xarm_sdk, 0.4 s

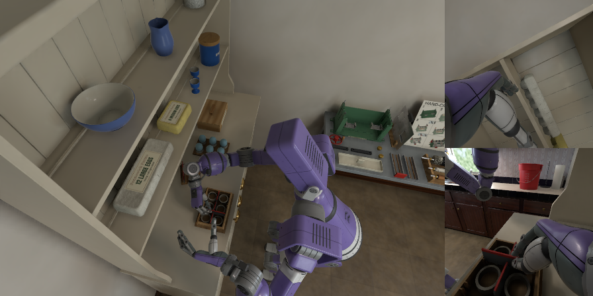R 472 61 62, -53 9 -85, 0 99 10, 0, tips 15 40 124, 24 54 125, 7 53 125, -10 43 56. L 439 258 394, 54 -83 11, -84 -53 12, 96, tips 15 12 123, 21 -106 124, 4 -106 125, -13 -107 122. Base. Camera 294 497 1197, 14 -58 -80, -97 -24 0
right.set_servo_cartesian([471.9, 61.2, 61.8, 173.1, -31.6, -176.6])
right.set_gripper_position(0)
right.move_thumb(15.1, 40.3, 124.0)
right.move_index(23.5, 53.7, 125.1)
right.move_middle(6.9, 52.9, 125.3)
right.move_ring(-10.2, 42.8, 55.9)
left.set_servo_cartesian([439.4, 258.1, 394.0, 47.8, -80.3, 74.6])
left.set_gripper_position(850)
left.move_thumb(15.0, 12.0, 123.1)
left.move_index(21.1, -105.6, 124.2)
left.move_middle(4.0, -106.2, 125.3)
left.move_ring(-12.6, -106.9, 121.5)
base.move(0.0, 0.0, 0.0)

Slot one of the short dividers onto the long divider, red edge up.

right.set_servo_cartesian([472.3, 61.4, 48.2, 172.8, -32.1, -176.4])
right.move_thumb(14.6, 56.1, 118.0)
right.move_index(21.9, 46.3, 122.3)
right.move_middle(5.9, 45.3, 121.3)
right.move_ring(-10.2, 42.8, 55.8)
left.set_servo_cartesian([439.5, 258.2, 394.1, 47.7, -80.3, 74.7])
base.move(-0.1, -0.2, 0.0)
